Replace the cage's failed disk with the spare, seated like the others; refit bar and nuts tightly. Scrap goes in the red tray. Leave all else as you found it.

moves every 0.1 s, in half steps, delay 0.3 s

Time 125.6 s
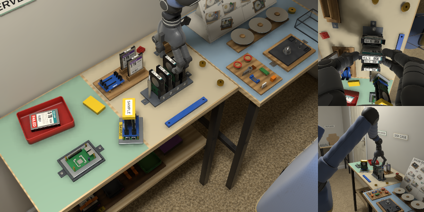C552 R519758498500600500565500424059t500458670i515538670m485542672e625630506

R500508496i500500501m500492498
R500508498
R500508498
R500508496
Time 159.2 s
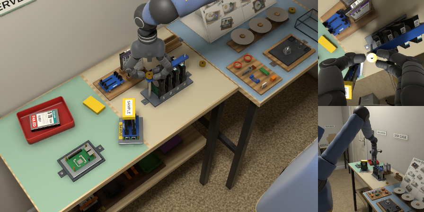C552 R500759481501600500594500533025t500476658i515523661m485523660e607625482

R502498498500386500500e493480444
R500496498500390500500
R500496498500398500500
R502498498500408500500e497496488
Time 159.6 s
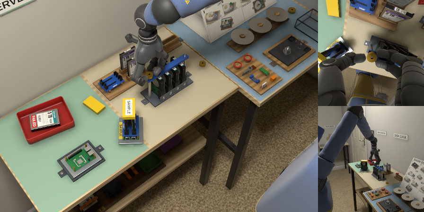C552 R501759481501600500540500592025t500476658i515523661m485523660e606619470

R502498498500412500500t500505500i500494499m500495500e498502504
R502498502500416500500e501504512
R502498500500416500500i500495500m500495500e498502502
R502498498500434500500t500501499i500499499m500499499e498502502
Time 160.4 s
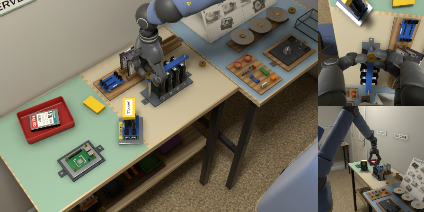C552 R501759481500600500432500573015t500480657i515517659m485518660e606617464

R500498498500528500500t500515492i500487494m500486493
R500500498500572500500t500514492i500488494
R498500498500602500500t500513493m500487493
R500500498500610500500
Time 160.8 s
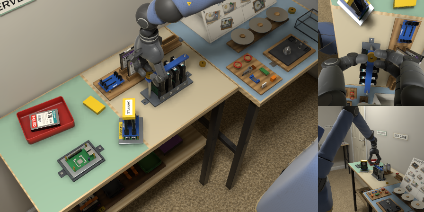C552 R501759481500600500437500578014t500481658i515517659m485518660e606617465

R500500498500612500500
R500500498500612502500
R500500498500610502500
R500500498498612500500t500512494i500489494m500488494e497534555
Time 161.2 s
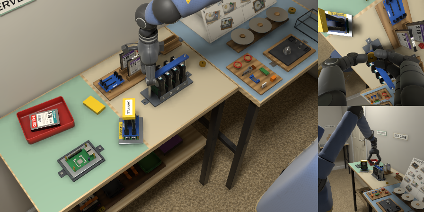C552 R501759481500600500510500600014t500481658i515517659m485518660e607622477

R500500498498612500500
R500502498500610500500t500511494
R500502498500608500500m500489494
R500502496500610500500i500490495
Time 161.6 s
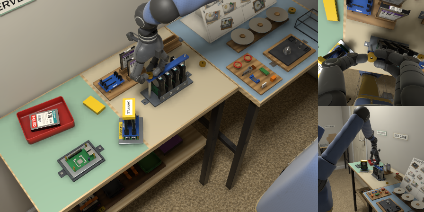C552 R500759481500600500579500561014t500481658i515517659m485518660e607628488

R500502496500610500500e492540543
R500502496500608500500
R500502496500606500500
R500502496500606500500
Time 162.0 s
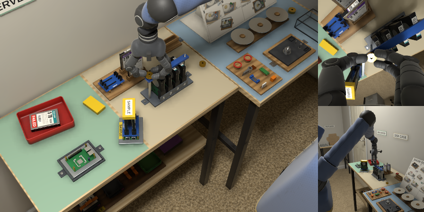C552 R501759481500600500599500486014t500481658i515516659m485518660e607636498

R500502496500606500500e491540533
R500502496500606500500
R500502496500606500500
R500502496500606500500e491540529
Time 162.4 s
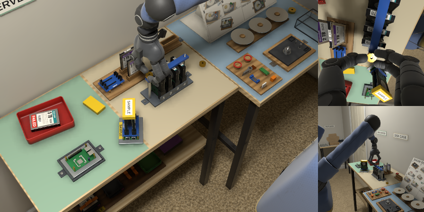C552 R501759481500600500561500421014t500481658i515516659m485518660e606643506

R500502496500606500500
R500502496502604500500
R500502496502602500500e490536523
R500502496500602500500
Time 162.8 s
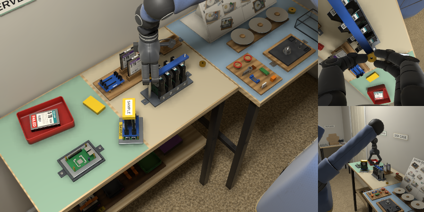C552 R501759481500600499489500401014t500481658i515516659m485518660e605651512

R500502496500600500500e492534521
R500502498500600500500
R500502496502600500500i500489494e493530515
R500502496500598500500t500505498i500495498m500494498e496506500
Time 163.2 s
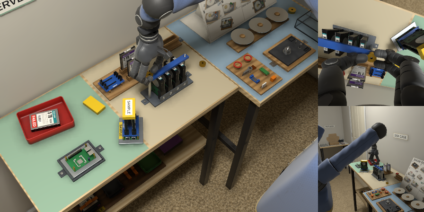C552 R501759481500600500425500434014t500481658i515516659m485518660e604658517

R500502498500592500500t500499500i500500501m500500501e500496496
R500502498502572500500t500498500i500502500m500502500
R500502498502510500500t500497500i500503500m500503500e495520509
R500502500500446500500t500496500i500504500m500504500
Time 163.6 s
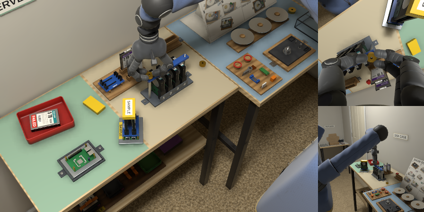C552 R501759481500600500400500499014t500480658i515517660m485518660e603659518

R500498500500412500500m500503500
R500496498500402500500i500502500e502474484
R498496496500398500500
R498498498500398500500i500501500
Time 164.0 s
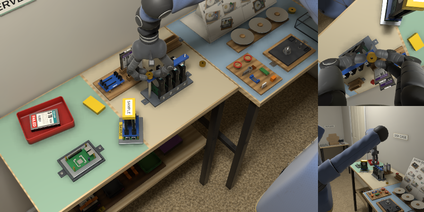C552 R501760481500600500403500477022t500476658i515521660m485522660e604660518

R498498498500398500500e502470480
R500498498500400500500t500500501i500501500
R500498496502398500500i500501500
R500498498502398500500e502470474
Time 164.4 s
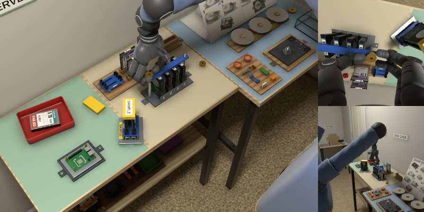C552 R501759481500600500444500417024t500475658i515522660m485523660e605653514

R498498498500398500500
R498496498500398500500e501468470
R498498498500394500500
R498498496500394500500
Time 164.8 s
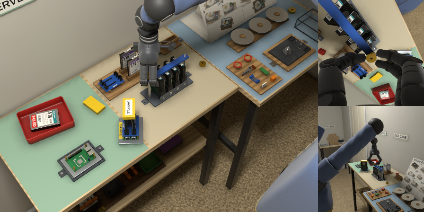C552 R501759481500600500515500401024t500475659i515522660m485523660e606646509

R500498496500394500500e501468464
R500498496502394500500
R500496496502394500500
R500496496500394500500
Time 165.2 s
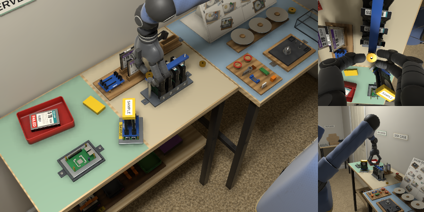C552 R500760481500600500581500441024t500476659i515523660m485523660e606639501

R500498496500390500500e500468458
R500498498500388500500
R500496496500388500500
R500498496500388500500
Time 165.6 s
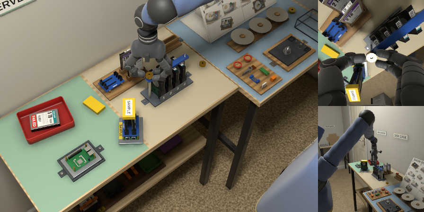C552 R500759481500600500599500515024t500476659i515523660m485523660e607631492

R502498498500388500500e497472448
R502498498500390500500
R502496496500388500500
R502496496500388500500
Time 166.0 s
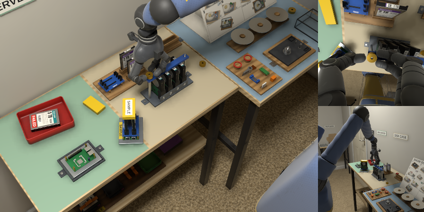C552 R500759481500600500556500583024t500476659i515523660m485523660e607624481

R502498498500388500500
R502498500500394500500t500505500i500495500m500495500
R502498500500404500500
R502496500500416500500t500505500i500495500m500495500e492496483
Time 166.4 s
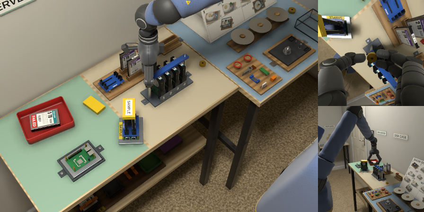C552 R501759481500600500477500597024t500476659i515523660m485523660e606619469

R502498498500446500500t500501499i500500499m500499499
Rt500509494i500493496m500492495
R500500498500496500500t500518488i500486492m500485491
R500498498t500516491i500488494m500487493
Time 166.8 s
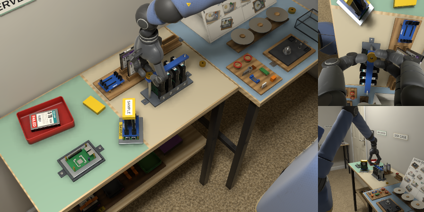C552 R501759481500600500427500568016t500479659i515518660m485518660e605617463

Rt500515491
R500498498500506500500t500512493i500490495m500489494
R498498498500542500500i500491495
R498498498500584500500t500511494m500490495
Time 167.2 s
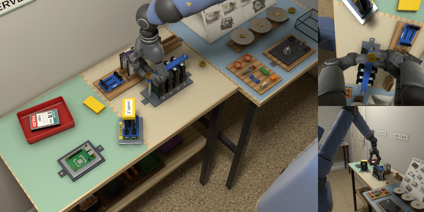C552 R501759481500600500425500567014t500481658i515517659m485518660e605617463

R498498498500608500500t500511493m500489494
R498498498500612500500t500513492i500490494m500488493
R500498498500612500500t500514492i500489494m500487493
R500498498500612502500t500515491i500488493m500486492
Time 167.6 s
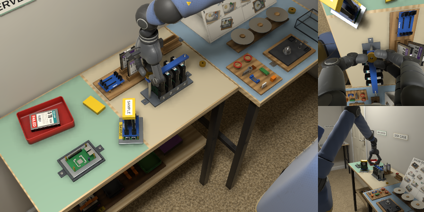C552 R501759481500600500467500595014t500481658i515517659m485518660e606619471

R500498498498612502500
R500498498498612500500
R500498498500614500500
R500498498500612500500t500514492i500489494m500487493e494538547
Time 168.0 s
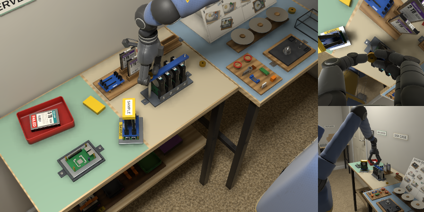C552 R501759481500600500546500589014t500481658i515517659m485518660e607625484

R500498498500608500500
R500500498500608500500
R500500498500608502500
R502500498500606502500e494538543
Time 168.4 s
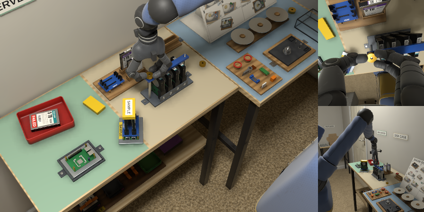C552 R500759481500600500596500527014t500481658i515517659m485518660e607633494

R502500498500604500500
R500500498500608500500t500513492m500488493
R500500496500606500500e493540535
R500500496500606502500
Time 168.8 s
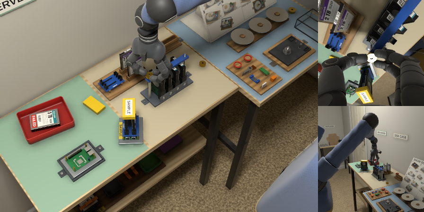C552 R501759481500600500587500451014t500481658i515517659m485518660e606640503

R500500496500606500500
R500500496500604500500e492538527
R500500496500602500500
R500500496502602502500
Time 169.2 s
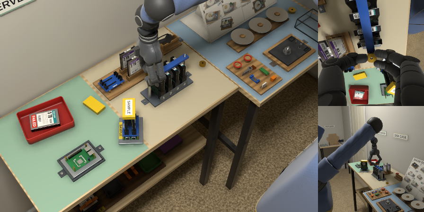C552 R501759482500600500527500404014t500481658i515517659m485518660e605648510

R500500496500600500500e492534521
R500500496500600500500
R500500496500602500500
R500500496502602500500e489532515
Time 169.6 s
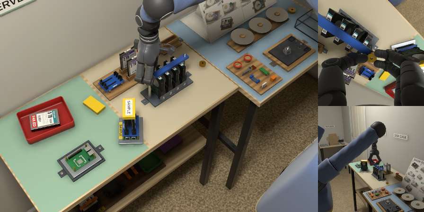C552 R501759481500600500454500411014t500481658i515517659m485518659e605655515

R500500496502602500500t500512493i500490494m500488494
R500500496502598500500t500506497i500495497m500494497e496502498
R500500498500592500500t500499500i500501500m500501500e500494496
R500500498500570500500t500498500i500502500m500502500
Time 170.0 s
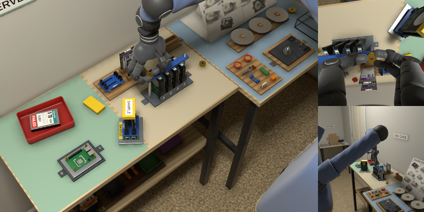C552 R501759481500600500406500466014t500481658i515517659m485518660e603661519

R500500498500502500500t500497500i500503500m500503500e495516507
R500500498500442500500t500497500i500503500m500503500e498504500
R500498498500410500500
R500496498500400500500
